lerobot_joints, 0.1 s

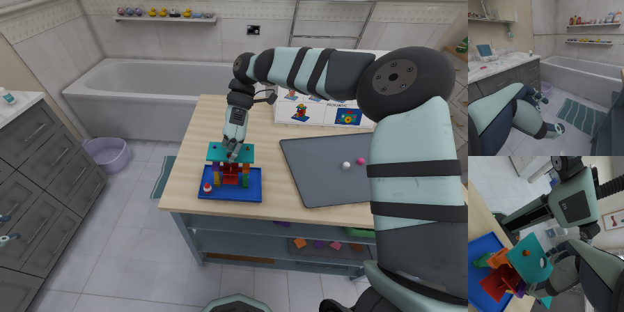R joints 132 13 34 74 4 -90 -149, 478 -81 175, 7 24 -97, -96 28 0, 41, tips 12 3 105, 13 75 105, 5 38 52, -9 36 47. L joints 131 120 86 133 70 3 -19, 379 409 152, 47 -57 -68, -77 -64 1, 30, tips 13 -10 104, 12 -69 105, 5 -36 62, -9 -34 55. Torso joints 666. Base. Head -12 48. Camera 130 -14 548, 65 -14 -74, -21 -98 0
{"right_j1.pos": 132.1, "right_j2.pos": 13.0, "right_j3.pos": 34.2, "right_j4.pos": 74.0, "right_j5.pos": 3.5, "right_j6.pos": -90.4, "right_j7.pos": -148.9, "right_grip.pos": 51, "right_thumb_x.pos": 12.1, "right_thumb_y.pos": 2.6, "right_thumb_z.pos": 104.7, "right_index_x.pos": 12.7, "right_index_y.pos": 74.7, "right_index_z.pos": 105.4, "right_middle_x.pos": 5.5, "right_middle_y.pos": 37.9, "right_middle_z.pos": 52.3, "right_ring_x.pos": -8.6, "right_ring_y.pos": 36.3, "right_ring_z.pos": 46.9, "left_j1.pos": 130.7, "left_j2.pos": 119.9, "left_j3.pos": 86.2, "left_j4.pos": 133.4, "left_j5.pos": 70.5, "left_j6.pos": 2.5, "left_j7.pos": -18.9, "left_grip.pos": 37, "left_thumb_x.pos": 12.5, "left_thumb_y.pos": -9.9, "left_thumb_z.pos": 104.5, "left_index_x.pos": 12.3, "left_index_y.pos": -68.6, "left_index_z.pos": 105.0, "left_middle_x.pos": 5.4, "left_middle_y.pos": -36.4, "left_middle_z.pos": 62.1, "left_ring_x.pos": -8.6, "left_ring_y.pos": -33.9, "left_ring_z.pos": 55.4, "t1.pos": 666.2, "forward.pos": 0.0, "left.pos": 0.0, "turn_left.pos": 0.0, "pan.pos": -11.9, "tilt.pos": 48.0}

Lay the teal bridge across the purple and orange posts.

{"right_j1.pos": 132.0, "right_j2.pos": 13.0, "right_j3.pos": 33.9, "right_j4.pos": 74.3, "right_j5.pos": 3.4, "right_j6.pos": -90.0, "right_j7.pos": -149.0, "right_grip.pos": 32, "right_thumb_x.pos": 13.4, "right_thumb_y.pos": 20.6, "right_thumb_z.pos": 104.3, "right_index_x.pos": 13.8, "right_index_y.pos": 57.6, "right_index_z.pos": 105.2, "right_middle_x.pos": 5.5, "right_middle_y.pos": 37.9, "right_middle_z.pos": 52.2, "right_ring_x.pos": -8.6, "right_ring_y.pos": 36.4, "right_ring_z.pos": 46.8, "left_j1.pos": 130.7, "left_j2.pos": 119.9, "left_j3.pos": 86.3, "left_j4.pos": 133.5, "left_j5.pos": 70.5, "left_j6.pos": 2.5, "left_j7.pos": -18.9, "left_grip.pos": 38, "left_thumb_x.pos": 12.6, "left_thumb_y.pos": -9.5, "left_thumb_z.pos": 104.5, "left_index_x.pos": 12.2, "left_index_y.pos": -68.4, "left_index_z.pos": 105.0, "left_middle_x.pos": 5.4, "left_middle_y.pos": -36.4, "left_middle_z.pos": 62.2, "left_ring_x.pos": -8.6, "left_ring_y.pos": -33.9, "left_ring_z.pos": 55.5, "t1.pos": 666.3, "forward.pos": 0.0, "left.pos": 0.0, "turn_left.pos": 0.0, "pan.pos": -11.9, "tilt.pos": 48.0}
